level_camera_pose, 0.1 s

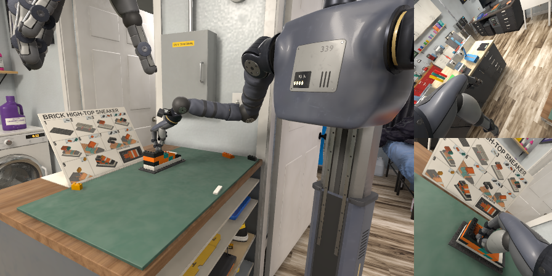R -208 262 1003, -3 100 1, -86 -3 51, 0, tips 16 43 124, 23 49 124, 6 47 124, -10 40 60, -21 40 54. L -122 -27 275, 0 100 0, 84 0 54, 96, tips 15 12 123, 21 -106 124, 4 -106 125, -13 -107 122, -28 -104 102. Base. Camera 371, 0 21 98, 100 -2 0
R448566501497600501414497551000t500500500i500500500m500500500r500500500l500500500 L469493319500600500584500554096t500500500i500500500m500500500r500500500l500500500 B500500500

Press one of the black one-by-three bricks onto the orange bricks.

R449568500500600500414500551000t501507497i500499499m500500499l500501501
